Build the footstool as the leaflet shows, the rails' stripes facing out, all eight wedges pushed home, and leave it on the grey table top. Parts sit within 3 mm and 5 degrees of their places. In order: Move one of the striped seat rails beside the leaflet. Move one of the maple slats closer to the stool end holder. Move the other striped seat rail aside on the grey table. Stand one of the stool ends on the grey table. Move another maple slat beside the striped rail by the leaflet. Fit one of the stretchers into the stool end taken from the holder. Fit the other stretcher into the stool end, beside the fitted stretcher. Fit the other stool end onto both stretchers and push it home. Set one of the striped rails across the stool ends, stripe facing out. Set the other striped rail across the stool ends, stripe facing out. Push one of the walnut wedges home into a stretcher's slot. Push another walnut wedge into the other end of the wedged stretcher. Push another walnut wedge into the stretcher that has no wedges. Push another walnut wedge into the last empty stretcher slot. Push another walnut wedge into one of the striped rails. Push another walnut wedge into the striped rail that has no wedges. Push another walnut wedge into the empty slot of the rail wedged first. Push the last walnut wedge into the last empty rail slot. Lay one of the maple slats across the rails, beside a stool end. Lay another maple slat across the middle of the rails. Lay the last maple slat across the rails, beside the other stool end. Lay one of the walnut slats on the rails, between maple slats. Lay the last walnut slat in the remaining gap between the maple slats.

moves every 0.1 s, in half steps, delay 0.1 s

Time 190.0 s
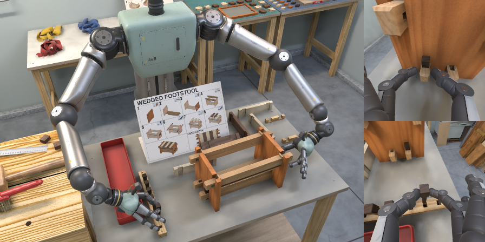C540 R470759438583554513521491403011t500485644i523579645m500514646r477579645e380698495 L602769496420538454453507588023t500521645i523398629m500480646r477398629e603691575

R572478594498496488500t500513494i500499501m500480491r500499500
R578492595498496488500t500515494m500478490
R579498593496496486500t500518492i500499500m500473487
R577500587496496488500t500517492m500474487r500499500
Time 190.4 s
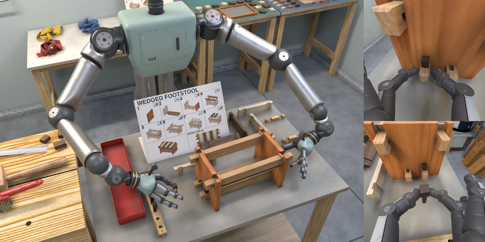C540 R488756458587547514523487404011t500485644i523578645m500514646r477577645e376707503 L603769496420538454453507588023t500521645i523398629m500480646r477398629e603691575

R571498580498496490500t500513494m500480491
R565498565499496492500
R558498546499498494500r500501500
R541498528
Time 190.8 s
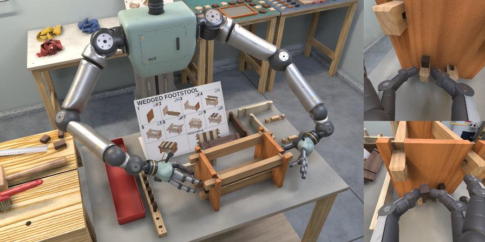C540 R501756470589543516525484404011t500485644i523578645m500514646r477576645e378713507 L603769496420538454453507588023t500521645i523398629m500480646r477398629e603691575

R516498512
hold
hold
hold
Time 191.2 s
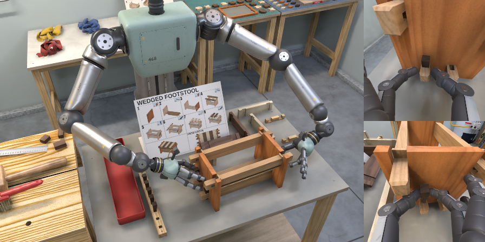C540 R505756472589542516524484404011t500485644i523578645m500514646r477578645e381715507 L603769496420538454453507588023t500521645i523398629m500480646r477398629e603691575

hold
R505504503495498497500
R511508506493496493500
R509508507495496495500
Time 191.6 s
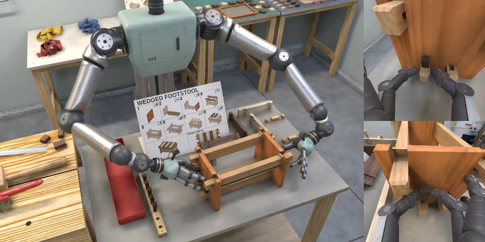C540 R506757473590541516525482405011t500485644i523578645m500514646r477578645e381716507 L603769496420538454453507588023t500521645i523398629m500480646r477398629e603691575

R503506504
R498504502
R497502505
R498500502502500502500
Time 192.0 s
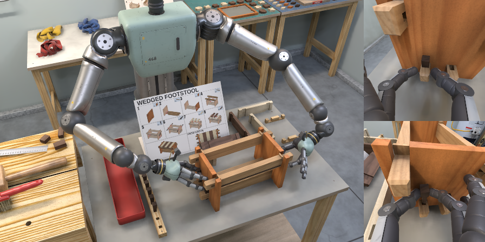C540 R507758473590540517526480406011t500485644i523578645m500514646r477578645e383717507 L603770496420538454453507588023t500521645i523398629m500480646r477398629e603691575

R500502500505500505500
R503504495509500509500
R505506493514500510500
R501504496509498507500
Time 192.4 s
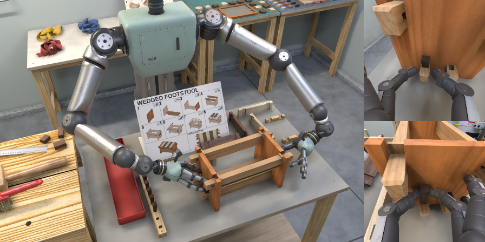C540 R508759473588543519527487405011t500485644i523578645m500514646r477578645e385716506 L603769496420538454453507588023t500521645i523398629m500480646r477398629e603691575

R500500500t500516493m500476488
Rt500518492m500473487
Rt500513494i500499500m500480491r500499501
R498500502500500502500t500515494m500478490
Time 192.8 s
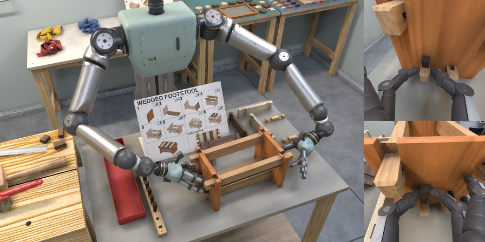C540 R508760472587545521528490405011t500485644i523578645m500514646r477578645e387715504 L603769496420538454453507588023t500521645i523398629m500480646r477398629e603691575

R502508502497500507500t500513494m500480491
R504514501494500511500i500501500
R505518503496500511500t500515494m500478490r500501499
R503522504t500518492m500473486e509498493
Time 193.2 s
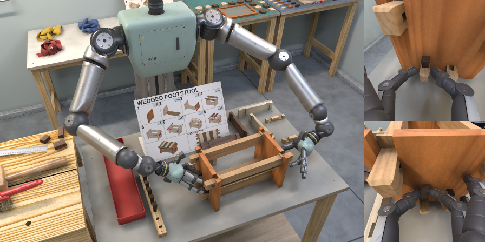C540 R508762472584550520529489405011t500485644i523577645m500514646r477577646e388715503 L602769496420538454453507588023t500521645i523398629m500480646r477398629e603691575

R503522504t500520490m500469483
R502520502500502498500t500523488m500465479
R500520502501500494500t500526486m500462476
R500524502502500489500t500528484m500458472
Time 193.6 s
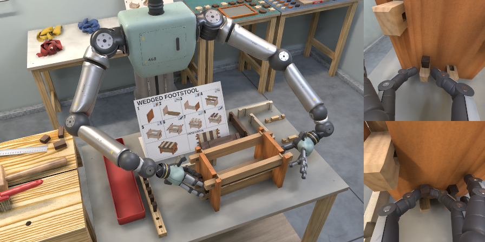C540 R508767472585549520528490405010t500486644i523578645m500514646r477578645e389716503 L602769496420538454453507588023t500521645i523398629m500480646r477398629e603691575

R500520502
R500518502
Rt500527485
hold
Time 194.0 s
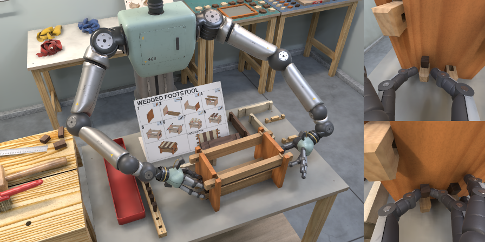C540 R508769472586546521528489405010t500487643i523578645m500514646r477578645e390717504 L602769496420538454453508588023t500521645i523398629m500480646r477398629e603691575

hold
R498506500t500514494m500476489
R496500501500500500500t500501500m500499500
Rt500499500m500501500
R496500503
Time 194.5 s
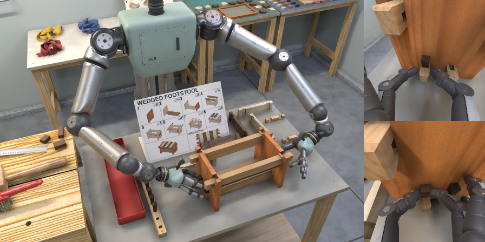C540 R508769472586546521529489405013t500485644i523578645m500516647r477578645e389717504 L603770496420538454453507588023t500521645i523398629m500480646r477398629e603691575

Rt500499499
R496498501m500500499
R492498499t500498500m500501500
R483498495m500501500
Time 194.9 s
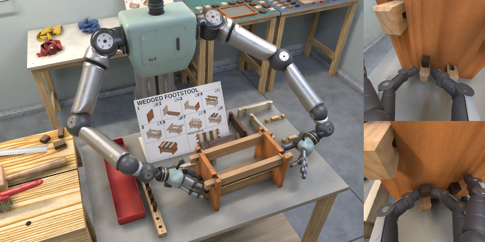C540 R508769472586546521529489405016t500484643i523578645m500518646r477578645e389717504 L603769496420538454453507588023t500521645i523398629m500480646r477398629e603691576

R472494490
R466490489i500506497r500506497
R477492494t500497501i500514492m500501500r500513493
R490496500i500514492r500514492
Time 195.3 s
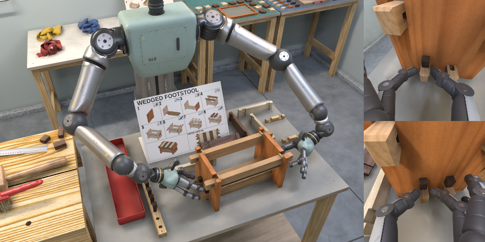C540 R502768470586546521528489405018t500483643i523583642m500518646r477584642e385715504 L603769496420538454453507588023t500521645i523398629m500480646r477398629e603691575

Rt500497501i500513491m500501500r500513491
Ri500511493r500511492
R494496501t500498501i500508494r500508494 L498492502m500501500
R474484500i500506495 L501468504
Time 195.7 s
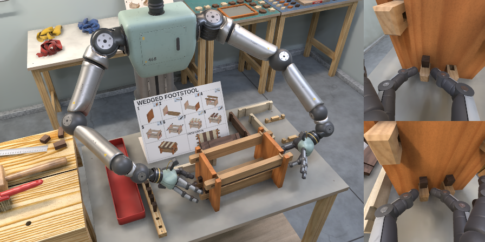C540 R502768470586546521529489405021t500480644i523598633m500519646r477597633e385715504 L603769496420538454453507588023t500521645i523398629m500480646r477398629e603691575

R447470498r500504497 L503438508498500500500
R422458496i500502498 L497410509498502500500
R409450498i500505496 L487392510498504500500
R400442497 L473382508
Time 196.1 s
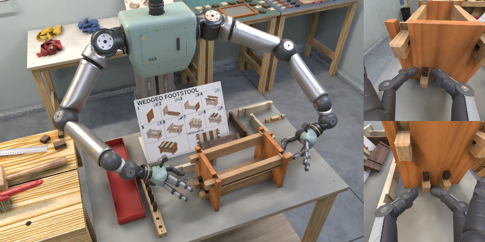C540 R487759469586546520528489405022t500479645i523597634m500519646r477602629e372709507 L603752497419537454454508588022t500521645i523398629m500481646r477398629e610678584

R398440496 L457386507498504500500
R398442496e430442519 L438396504496504501500
R402444495i500502498e434438520 L423406500496504501500e508460549
R408448496 L409418498498504498500
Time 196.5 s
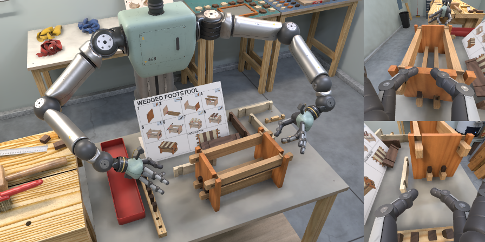C540 R468748469586546520528489405022t500479645i523601630m500519646r477602629e360701511 L592732498418536455455510589022t500521645i523398629m500481646r477398629e613669595

R421454498 L400432497498504498500
R435462498i500502498 L392448495498504498500
R449470498 L386460494498504498500
R472482500 L381474490500504498500
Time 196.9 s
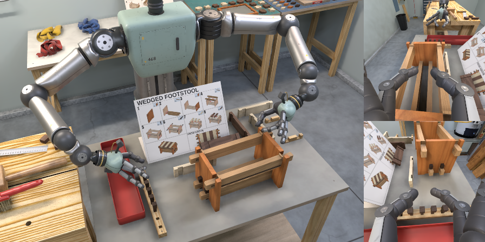C540 R451738468586546520528489405022t500479645i523601631m500519646r477602629e348688517 L567718496417537457459512590022t500521645i523398629m500481646r477398629e614664604

Ri500503497 L381484490500502498500
L379494489499500496500e502500471
R500500502 L381502488501500496500
L381510488501500496500
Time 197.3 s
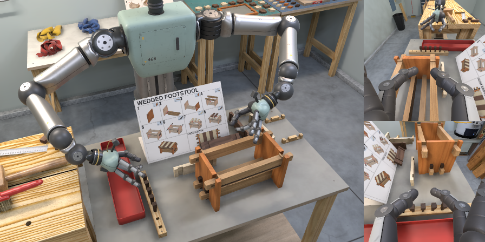C540 R450737468586546521529489405022t500479645i523601631m500519646r477602629e347687517 L544716494418539458460512591022t500521645i523398629m500481646r477398629e613664601

L383520488501500496500
R498498502 L382526486501500496500
L385532488503498495500
L387538487503498495500e479524416
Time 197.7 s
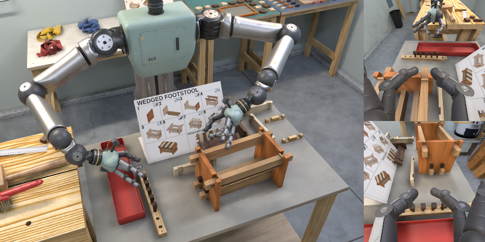C540 R450737468586546521529489405022t500479645i523601631m500519646r477602629e347687517 L515722491420543459460512591022t500521645i523398629m500481646r477398629e611670584

L390544485503498495500e469528408
L394550484503496495500e461536409
L396556484503496495500
L402560483505496493500
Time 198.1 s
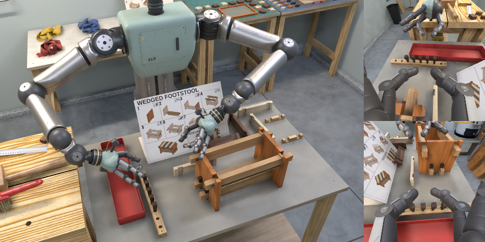C540 R450737468586546521529489405022t500479645i523601631m500519646r477602629e347687517 L491733487422547459459510591022t500521645i523398629m500481646r477398629e602677565

L404564485505496493500
L408572484505496495500e432550426
L416576483503496495500e429548434
L429574485503498495500e433548450
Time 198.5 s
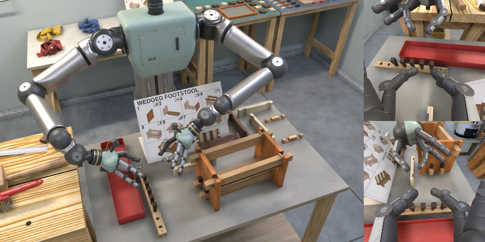C540 R450737468586546521529489405022t500479645i523601631m500519646r477602629e347687517 L473747483424552460458508590022t500521645i523398629m500481646r477398629e592686552

L442574489504498497500e438550463
L464564491e454540479
L479554497
L492530499
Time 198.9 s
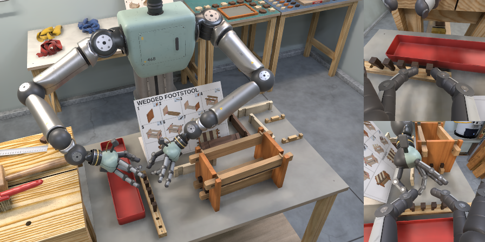C540 R450738468586546521529489405022t500479645i523601631m500519646r477602629e347687517 L461762481426554460457508590022t500521645i523398629m500481646r477398629e579695544

hold
hold
hold
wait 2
R505498503 L504498501
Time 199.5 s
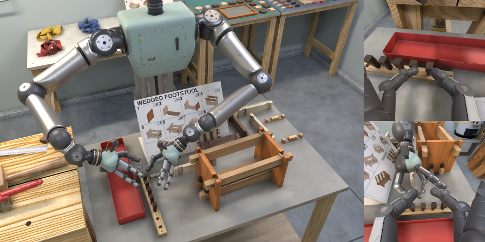C540 R450738468586546521529489405022t500479645i523601631m500519646r477602629e347687517 L461765480426554460457508590022t500521645i523398629m500481646r477398629e577698543

hold
hold
L503498504
hold
L501500504
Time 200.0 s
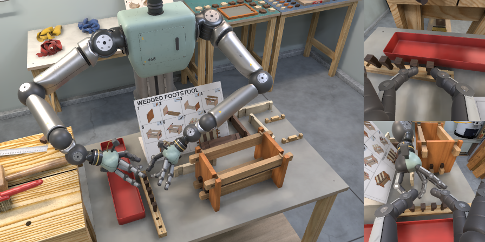C540 R450738468586546521529489405022t500479645i523601631m500519646r477602629e348687517 L461765480426554460457508590022t500521645i523398629m500481646r477398629e577698544

L491514506498498500500
L479530509496498501500
L477530508496498501500
L482520501
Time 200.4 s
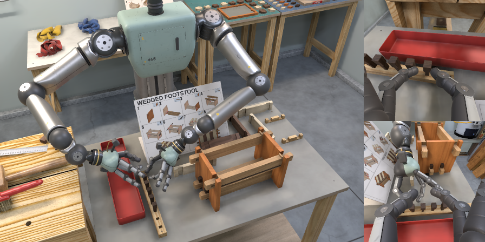C540 R450738468586546521529489405022t500479645i523601631m500519646r477602629e347687517 L458770481426553458456509589022t500521645i523398629m500481646r477398629e574703544

L489512498
L494504501t500499500m500501500
L496500503t500495500m500504500
L498500502
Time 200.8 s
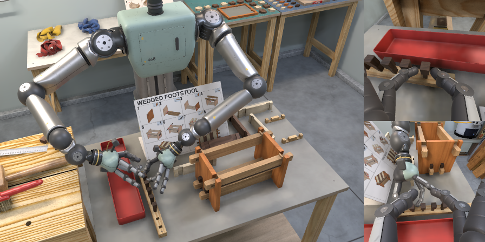C540 R450738468586546521529489405022t500479645i523601631m500519646r477602629e347687517 L456772481426553457455509589021t500520645i523398629m500482646r477398629e572704544

Lt500495500m500504500
L500498502t500495500m500505500
Lt500491496i500502502m500515494r500502502
L500498502t500480490i500505504m500531483r500504504
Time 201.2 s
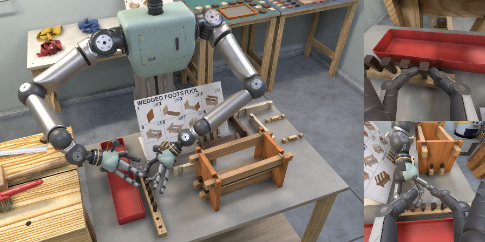C540 R450738468586546521529489405022t500479645i523601631m500519646r477602629e348687517 L456772481426553457455509589014t500516645i523398629m500485647r477398629e572704544

Lt500471482i500506505m500543469r500506505
Li500506505m500542471r500506505
Lt500471484i500506505m500542471r500506505
Lt500472484i500507505r500507505
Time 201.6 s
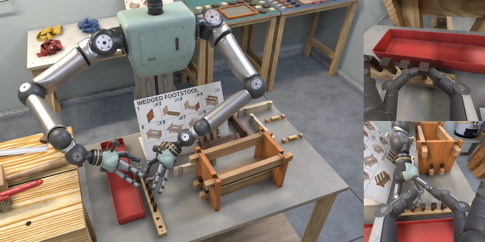C540 R450738468586546521529489405022t500479645i523601631m500519646r477602629e348687517 L455772481426553458455509589010t500514644i523405635m500486646r477404635e571704544

Li500507505r500507505
Li500507504r500506504
Li500507504r500506504
Li500506504r500505503
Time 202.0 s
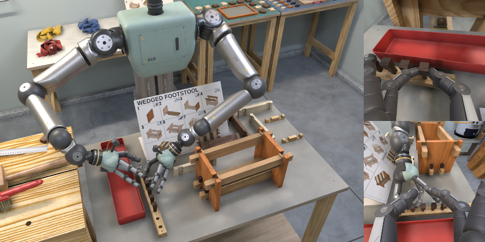C540 R450738468586546521529489405022t500479645i523601631m500519646r477602629e348687517 L455772481426553458455509589010t500514644i523413640m500486646r477411640e571704544

L502494502i500506503
L503470504e507480491
L505442507i500502501r500502501
L523422521500498498500i500503501r500502501
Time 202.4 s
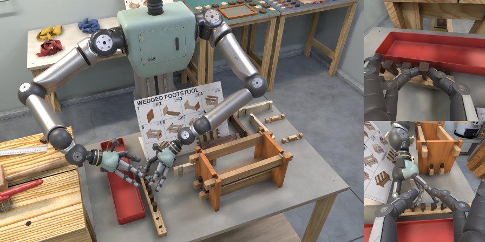C540 R450738468586546521529489405022t500479645i523601631m500519646r477602629e348687517 L456768481426552457455510589010t500514644i523419644m500486646r477415642e572703543

L546412535500496498500e560452521
L563408543498494498500e570444533
L572412547498492498500r500502501e572444545
L580416548498492498500e574442557
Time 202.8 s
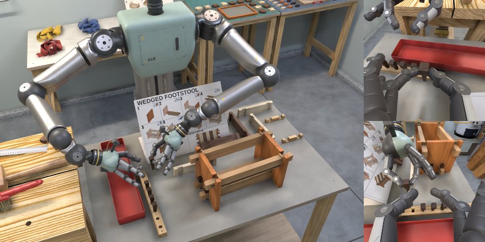C540 R450737468586546521529489405022t500479645i523601631m500519646r477602629e348687517 L466749488429553454452511587010t500514644i523422645m500486646r477417643e584693547

L582422546500490498500e569444564
L588426543498490500500e567444579
L592434542498490500500
L598438541498490500500
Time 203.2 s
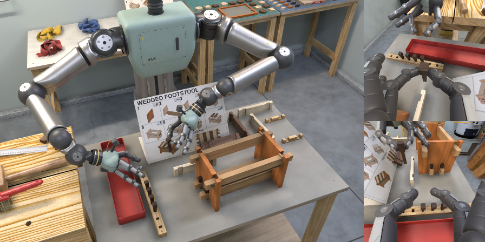C540 R450738468586546521529489405022t500479645i523601631m500519646r477602629e348687517 L485733496433553448445512583010t500514644i523422645m500486646r477418644e600680562

L604440540498490498500
L607448540498492498500
L607454536496492501500
L611460533496494501500
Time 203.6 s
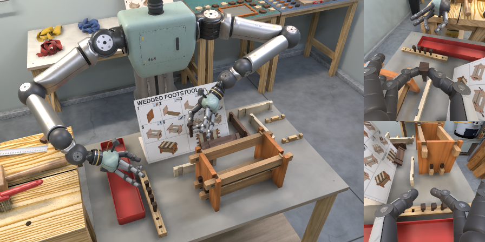C540 R450737468586546521529489405022t500479645i523601631m500519646r477602629e348687517 L507720504438552442439514578010t500514644i523422645m500486646r477418644e612670588

L614462531496496501500
L616470530
L616478526498498500500
R500500502500502500500 L619484524496500503500
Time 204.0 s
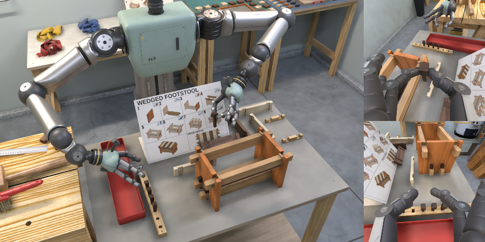C540 R450737468586546521529489405022t500479645i523601631m500519646r477602629e348687517 L532713510439550439437516576010t500514644i523422645m500486646r477418644e612663617

L619490522
L622500519498504502500
L620508516498506502500e494500523
L619520512498508502500e498504502
